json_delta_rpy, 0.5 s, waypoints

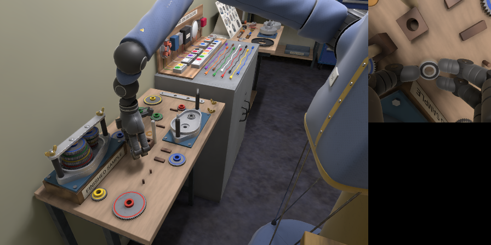R 775 74 31, 1 0 -100, -69 72 -1, 24, tips 0 -25 160, 15 21 160, -15 21 160. Base. Camera 468 725 656, 15 -80 -58, -98 -19 0

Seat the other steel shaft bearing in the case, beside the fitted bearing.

{"arm": {"position": {"x": -9.7, "y": -11.4, "z": 74.7}, "rotation": {"roll": -0.2, "pitch": 0.6, "yaw": -0.5}, "grip": 0.06, "thumb": {"thumb_x": 0.0, "thumb_y": 9.8, "thumb_z": -4.7}, "index": {"index_x": 0.0, "index_y": -7.8, "index_z": -3.3}, "middle": {"middle_x": 0.0, "middle_y": -7.8, "middle_z": -3.3}}, "base": {"forward": -0.3, "left": 0.1, "turn_left": 0.0}}
